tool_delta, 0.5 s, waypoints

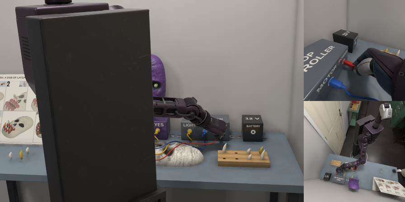R 228 551 1356, 10 84 53, 98 -1 -18, 0, tips 11 42 102, 13 46 106, 5 38 53, -9 35 47, -18 36 43. Base. Camera 1390, -1 28 96, 100 5 0

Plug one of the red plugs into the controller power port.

R500499501501501499501t502489501i500502498m500498506r500499507l501497504 B500500501
